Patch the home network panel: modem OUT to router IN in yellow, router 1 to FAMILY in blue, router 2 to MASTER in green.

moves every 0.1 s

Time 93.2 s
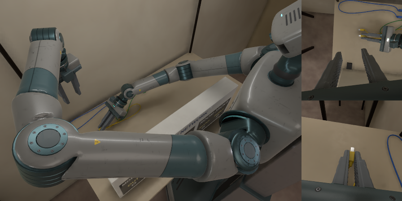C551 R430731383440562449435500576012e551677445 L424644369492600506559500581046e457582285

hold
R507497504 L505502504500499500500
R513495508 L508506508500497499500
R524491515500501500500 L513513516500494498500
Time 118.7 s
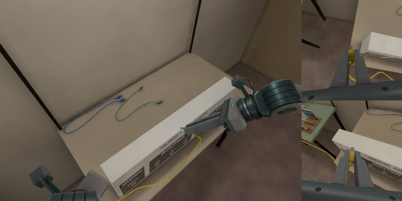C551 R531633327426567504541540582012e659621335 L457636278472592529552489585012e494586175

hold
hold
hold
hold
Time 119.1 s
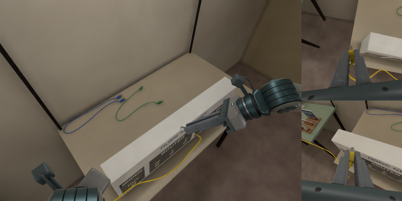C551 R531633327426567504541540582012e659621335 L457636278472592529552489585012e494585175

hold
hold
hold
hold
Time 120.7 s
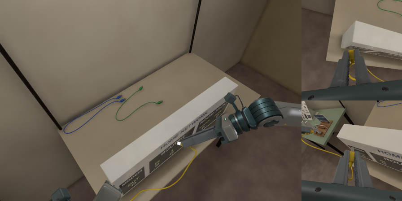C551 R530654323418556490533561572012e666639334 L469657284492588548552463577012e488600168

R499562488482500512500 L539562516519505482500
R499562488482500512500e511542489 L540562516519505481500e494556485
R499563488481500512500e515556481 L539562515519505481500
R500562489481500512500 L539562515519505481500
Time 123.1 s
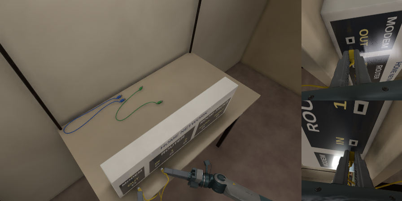C551 R517737328402500522500600500012e652715267 L489737304490500599500400500012e539711168

hold
hold
hold
hold
hold
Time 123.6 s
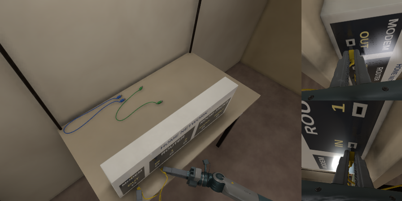C551 R516737330402500522500600500012e650714268 L488737305489500599500400500012e539710170

L500500501
L498500502
L495499502
L494499502
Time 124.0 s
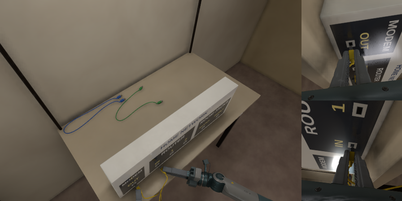C551 R516737330402500522500600500012e650714268 L487737306490500599500400500012e539710171

L494499503
L495499504
L495500505
L496500506
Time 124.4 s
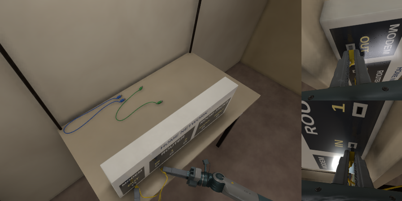C551 R516737330402500522500600500012e650714268 L485737307490500599500400500012e538708173

L496500506
L495500507
L495500507
L494500508
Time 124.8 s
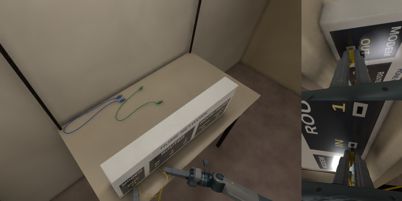C551 R517737329402500522500600500012e650714268 L484737308490500600500400500012e537707176

L494500508
L493499510500498500500
L492499511
L493499510
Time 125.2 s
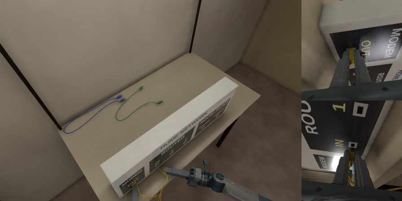C551 R517737329402500522500600500012e650714268 L483737309491500600500400500012e536706179

L500500500500499500500
hold
hold
hold
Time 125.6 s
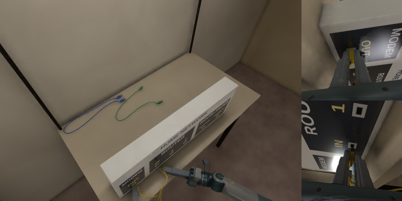C551 R516737330402500522500600500012e650714268 L483737309490500600500400500012e536706178

hold
hold
L501499500500499501500
L502499499
hold
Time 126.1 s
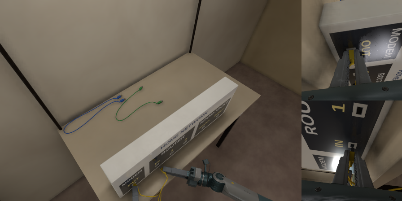C551 R516737330402500522500600500012e650714268 L483737309490500599500400500012e537707177

hold
hold
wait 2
R500500500
R498500501
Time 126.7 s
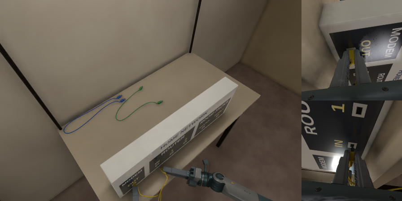C551 R516737330402500522500600500012e650714268 L483737309489500599500400500012e537707177

R495499501
R494499502
R494499503
R495500505
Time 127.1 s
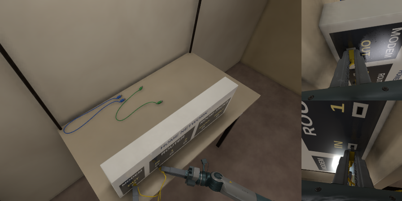C551 R514737330402500522500600500012e648713268 L483737309489500599500400500012e537707177

R496499506
R496500506
R497500506
R496500506
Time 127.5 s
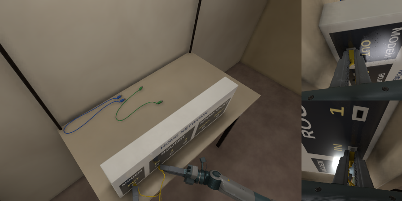C551 R513737332402500522500600500012e645712269 L483737309489500599500400500012e537707177

R495500507
R495500507
R495500507
R494500508 L502499499501500500500
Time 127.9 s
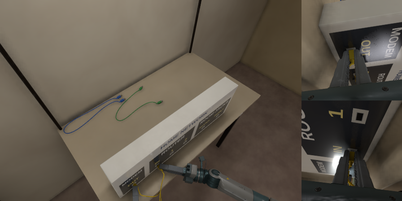C551 R512737333402500521500600500012e643711271 L483737309489501599500400501012e537707177

R493500510
R492500510
R501500500500500500500 L501500500500500500500
R501500500500501499500
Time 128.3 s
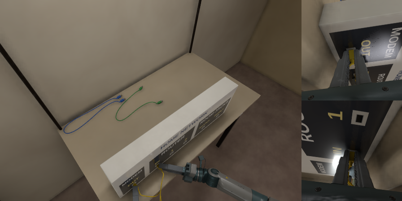C551 R512737334402500521500600500012e642710272 L483737309489501599500400501012e537707177

hold
hold
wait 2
R501500499
R502500498
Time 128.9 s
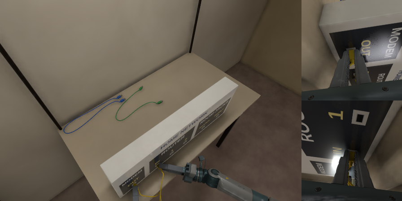C551 R512737334402500522500600500012e643710271 L483737309489501599500400501012e537707177

hold
hold
hold
R502500498500500500522 L500500500500500500522
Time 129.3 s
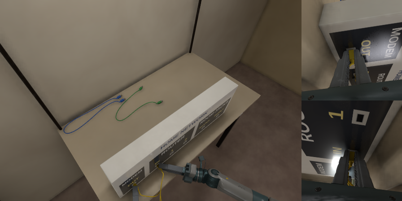C551 R512737334402501522501600500012e643711271 L483737309489500599500400500012e537707177

hold
hold
hold
R501501499
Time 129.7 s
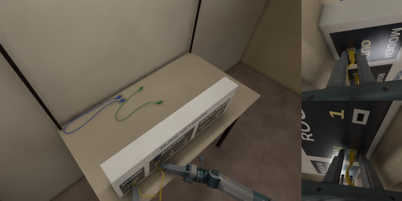C551 R512737333402501522501600500034e644711271 L483737309489500599500400500020e537707177

hold
R503500499 L502501498
R511500497 L503501490
R519500495 L504500481
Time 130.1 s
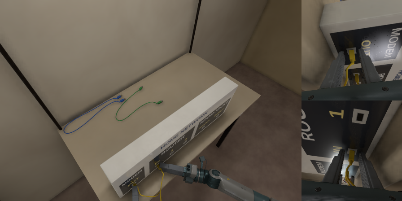C551 R513737333402501522501600500034e644711271 L483737308489501599500400501034e537707176

R523500493 L505500476
R522499491501500501500 L507499476
R525498489502499500500 L511496476501501502500
R530494488503497499503 L517491476501503504500
